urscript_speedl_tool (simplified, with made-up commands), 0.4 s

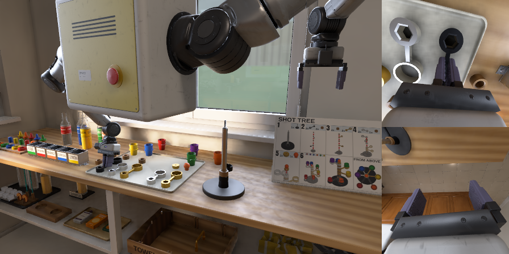R 374 56 754, 0 100 0, 96 0 -28, 94. L -410 470 1177, -11 96 -24, -91 0 42, 7. Base. Camera 1294, 0 23 97, 100 0 0

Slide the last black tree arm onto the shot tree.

right: speedl(in_tool([0.000, 0.000, 0.000, 0.00, 0.00, 0.00]), a=5)
right: rq_move(0)
left: speedl(in_tool([0.059, -0.119, -0.101, 0.07, 0.00, -0.27]), a=5)
left: rq_move(255)
set_base([0.000, 0.000, 0.000])
